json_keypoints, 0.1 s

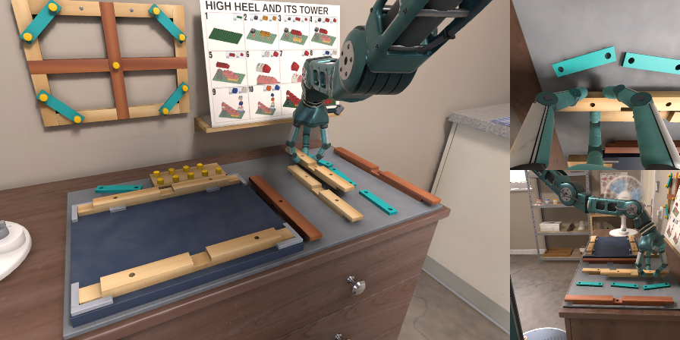R 479 -426 44, 0 0 -100, -56 83 0, 32, tips 0 -23 152, 20 12 152, -24 14 154. Base. Camera 102 296 386, 55 -71 -44, -78 -62 3
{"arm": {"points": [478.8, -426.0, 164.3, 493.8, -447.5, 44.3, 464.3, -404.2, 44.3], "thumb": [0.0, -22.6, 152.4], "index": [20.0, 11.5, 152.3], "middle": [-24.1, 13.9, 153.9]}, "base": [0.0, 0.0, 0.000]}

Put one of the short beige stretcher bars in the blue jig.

{"arm": {"points": [483.1, -409.3, 193.0, 494.0, -424.7, 73.0, 472.7, -393.4, 73.0], "thumb": [0.0, -16.7, 150.6], "index": [11.7, 7.0, 148.9], "middle": [-3.4, 2.1, 144.2]}}
